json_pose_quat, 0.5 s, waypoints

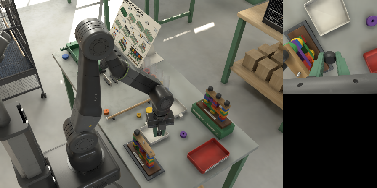R 376 -100 130, 1 0 -100, 94 -35 1, 24. Base. Camera -89 -707 1143, 37 60 -71, 86 -51 1
{"arm": {"position": [0.376, -0.100, 0.130], "rotation": [0.002, 0.821, 0.571, 0.003], "gripper": 0.024}, "base": [0.000, 0.000, 0.000]}

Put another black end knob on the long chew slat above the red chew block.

{"arm": {"position": [0.297, -0.087, 0.157], "rotation": [-0.003, 0.707, 0.707, 0.003], "gripper": 0.001}}
